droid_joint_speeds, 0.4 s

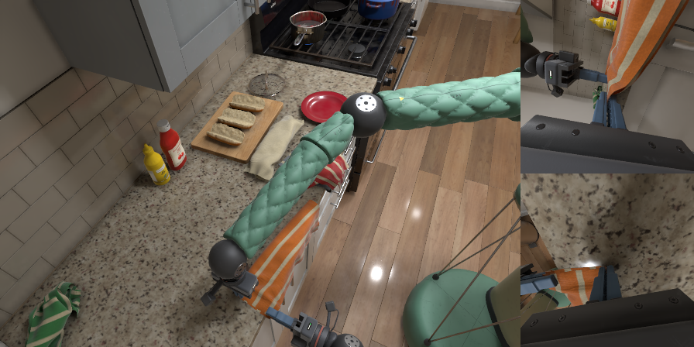R joints 90 -2 -106 51 100 -77 -14, 947 183 451, 0 0 -100, 91 -41 0, 2. L joints 57 56 -85 107 -54 -33 32, 857 231 441, 91 -41 1, 1 0 -100, 4. Torso joints 715. Base. Camera 789 517 1366, 11 -64 -76, -99 -7 -8

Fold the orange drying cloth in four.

[0.00, 0.00, 0.00, 0.00, 0.00, 0.00, 0.00, 1.00, 0.00, 0.00, 0.00, 0.01, 0.01, 0.00, 0.00, 0.99, 0.000, 0.000, 0.000, 0.000]
